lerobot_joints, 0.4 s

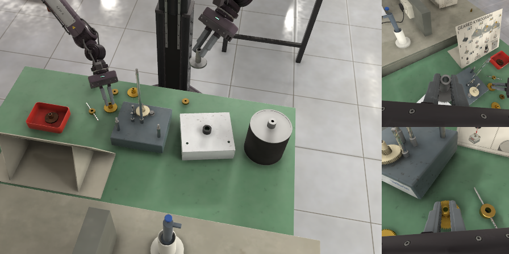R joints 41 59 -111 103 27 -19 -121, 409 -160 793, 65 41 -64, 53 -85 0, 13. L joints 94 87 -75 135 -55 0 -73, 480 200 1209, 62 -45 -64, -59 -81 0, 17. Torso joints 816. Base. Camera 1376 309 2025, -59 -8 -80, -18 98 4
{"right_j1.pos": 40.7, "right_j2.pos": 58.9, "right_j3.pos": -111.4, "right_j4.pos": 103.4, "right_j5.pos": 27.4, "right_j6.pos": -18.9, "right_j7.pos": -120.6, "right_grip.pos": 12, "left_j1.pos": 94.0, "left_j2.pos": 86.8, "left_j3.pos": -75.3, "left_j4.pos": 134.7, "left_j5.pos": -54.5, "left_j6.pos": 0.5, "left_j7.pos": -73.3, "left_grip.pos": 15, "t1.pos": 816.3, "forward.pos": 0.0, "left.pos": 0.0, "turn_left.pos": 0.0}

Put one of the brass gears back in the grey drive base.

{"right_j1.pos": 45.1, "right_j2.pos": 65.6, "right_j3.pos": -109.0, "right_j4.pos": 117.4, "right_j5.pos": 21.6, "right_j6.pos": -25.8, "right_j7.pos": -122.1, "right_grip.pos": 0, "left_j1.pos": 94.0, "left_j2.pos": 86.9, "left_j3.pos": -75.3, "left_j4.pos": 134.7, "left_j5.pos": -54.5, "left_j6.pos": 0.5, "left_j7.pos": -73.3, "left_grip.pos": 0, "t1.pos": 816.4, "forward.pos": -0.1, "left.pos": -0.1, "turn_left.pos": 0.0}
